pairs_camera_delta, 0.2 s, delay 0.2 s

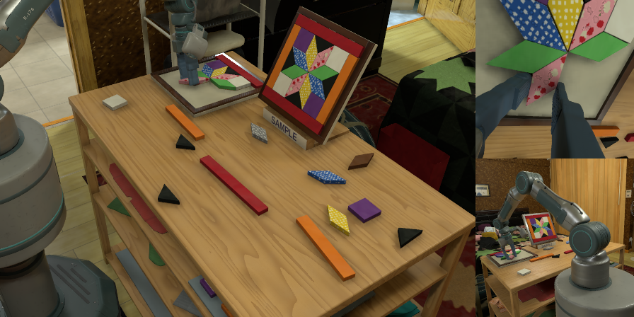R -142 -247 1643, 11 91 41, 53 29 -79, 38. Base. Camera 840, 2 -79 -61

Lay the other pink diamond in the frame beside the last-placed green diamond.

position x=+0 y=+0 z=+0 grip=+15 | base forward=+0 left=+0 turn_left=+0.0
